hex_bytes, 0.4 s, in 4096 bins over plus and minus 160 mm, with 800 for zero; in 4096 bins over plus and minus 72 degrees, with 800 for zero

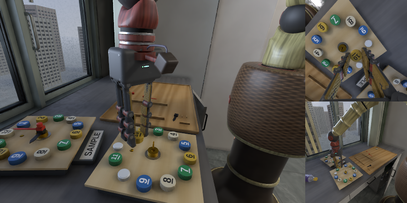R -26 199 292, 1 100 1, -75 1 -66, 31. Base. Camera 334, 2 39 92, 100 -5 0

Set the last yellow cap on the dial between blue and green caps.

8B99E09E0803807865C8E800800800
